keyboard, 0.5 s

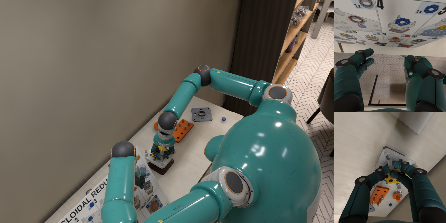R -45 963 742, -13 99 8, -99 -13 9, 1, tips 0 -9 146, 12 12 148, -12 5 145. L -139 863 490, 1 100 -1, 58 0 82, 73, tips 0 46 146, 12 -44 147, -12 -45 147. Base. Camera 1082, -2 69 73, 100 2 0

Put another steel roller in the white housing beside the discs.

R> d1 f7 w1 x1 index 0 -1 0 L> x1
